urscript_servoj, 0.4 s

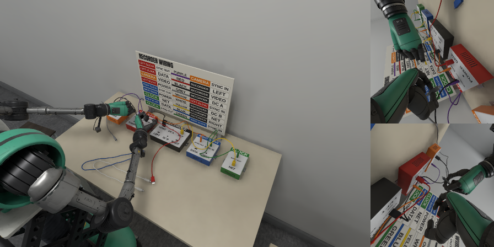R joints 14 33 -33 95 -5 0 -48, 595 -141 145, 99 -13 -7, 13 99 0, 15, tips 17 26 106, 17 69 108, 6 44 74, -10 40 66, -21 39 59. L joints 47 29 -70 96 -10 -40 -8, 594 12 148, 87 25 -42, -27 96 1, 0, tips 18 -35 106, 18 -56 108, 7 -45 62, -10 -42 56, -22 -42 51. Torso joints 318. Base. Camera -28 -717 917, 61 36 -70, 50 -86 -1
servoj([0.2488, 0.5818, -0.5685, 1.6598, -0.0893, 0.0003, -0.8455]) # right
rq_move(215) # right
set_thumb([0.017, 0.026, 0.106]) # right
set_index([0.017, 0.069, 0.108]) # right
set_middle([0.006, 0.044, 0.074]) # right
set_ring([-0.010, 0.040, 0.066]) # right
set_little([-0.021, 0.039, 0.059]) # right
servoj([0.8150, 0.5078, -1.2175, 1.6763, -0.1714, -0.6939, -0.1401]) # left
rq_move(255) # left
set_thumb([0.018, -0.035, 0.106]) # left
set_index([0.018, -0.056, 0.108]) # left
set_middle([0.007, -0.045, 0.062]) # left
set_ring([-0.010, -0.042, 0.056]) # left
set_little([-0.022, -0.042, 0.051]) # left
set_torso([0.318])
set_base([0.000, 0.000, 0.0000])

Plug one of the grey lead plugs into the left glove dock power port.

servoj([0.2465, 0.5813, -0.5662, 1.6607, -0.0888, 0.0021, -0.8457]) # right
rq_move(214) # right
set_thumb([0.017, 0.025, 0.107]) # right
set_index([0.017, 0.068, 0.108]) # right
servoj([0.8004, 0.5397, -1.1937, 1.5298, -0.3274, -0.2640, -0.1543]) # left
set_thumb([0.020, -0.046, 0.102]) # left
set_index([0.020, -0.046, 0.102]) # left
set_middle([0.007, -0.044, 0.063]) # left
set_ring([-0.011, -0.042, 0.057]) # left
set_base([0.000, 0.000, 0.0001])
